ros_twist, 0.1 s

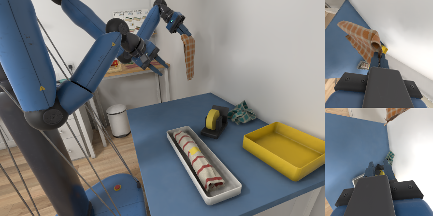R 426 -18 257, 66 29 -70, 72 4 69, 29. L 629 197 365, 46 -56 -69, 44 -53 72, 8. Base. Camera 278 -685 397, 18 89 -42, 97 -24 -10

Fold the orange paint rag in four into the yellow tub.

right_twist: {linear: {x: 0.000, y: 0.000, z: 0.000}, angular: {x: 0.00, y: 0.00, z: 0.00}}
right_gripper: {position: 0.029}
left_twist: {linear: {x: 0.000, y: 0.000, z: 0.000}, angular: {x: 0.00, y: 0.00, z: 0.00}}
left_gripper: {position: 0.005}
cmd_vel: {linear: {x: 0.031, y: -0.070}, angular: {z: -0.26}}
